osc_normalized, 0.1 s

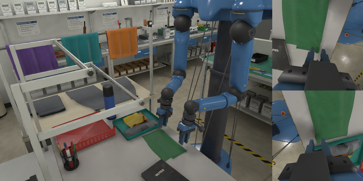R 389 -17 53, 15 0 -99, 99 1 15, 26. L 387 177 53, 16 -1 -99, -99 -1 -16, 25. Base. Camera 1033 823 834, -43 -78 -45, -86 50 -5

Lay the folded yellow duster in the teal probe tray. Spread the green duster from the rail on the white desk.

[0.012, 0.004, 0.032, 0.002, 0.017, 0.004, 0.44, 0.008, -0.004, 0.033, 0.008, 0.018, -0.004, 0.47, 0.000, 0.000, 0.000]
